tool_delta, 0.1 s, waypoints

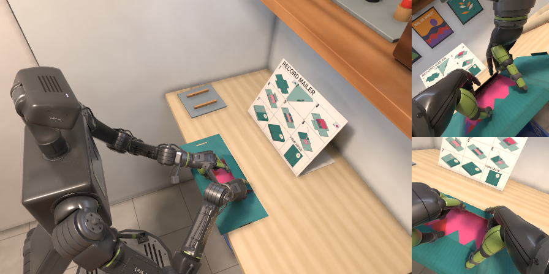R 83 1036 641, -16 93 34, 90 0 43, 87, tips 14 -19 120, 16 123 115, 6 43 74, -10 40 66, -22 39 60. L 42 1021 706, 53 85 2, -85 53 -5, 40, tips 18 -10 124, 15 -86 126, 6 -44 74, -10 -40 66, -21 -39 60. Base. Camera 1062, -1 75 66, 100 1 0

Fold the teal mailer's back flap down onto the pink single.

R500501500500500500496t500500501i499491505m500500500r500500499l500500500 L501501503500500500505t500505500i500500500m500500500r500500500l500500500 B501500500
